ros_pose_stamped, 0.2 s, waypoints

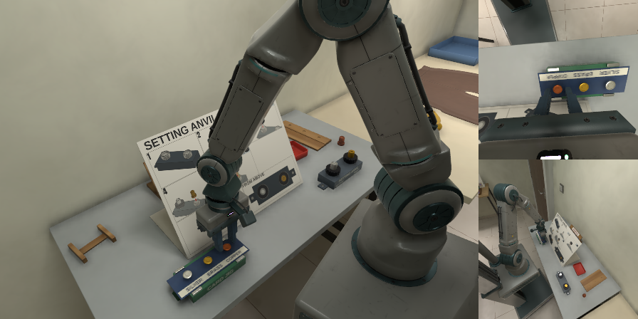R 377 167 56, 0 0 -100, 19 98 0, 28. Base. Camera 38 530 647, 51 -63 -59, -79 -61 -2
pose: {position: {x: 0.3766, y: 0.1674, z: 0.0558}, orientation: {x: -0.095, y: -0.995, z: -0.001, w: 0.000}}
gripper: {position: 0.0284}
base: {forward: 0.0000, left: 0.0000, turn_left: 0.000}

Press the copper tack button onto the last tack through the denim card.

pose: {position: {x: 0.3785, y: 0.1736, z: 0.0873}, orientation: {x: -0.095, y: -0.995, z: -0.001, w: 0.000}}
gripper: {position: 0.0604}
base: {forward: -0.0001, left: 0.0000, turn_left: 0.000}
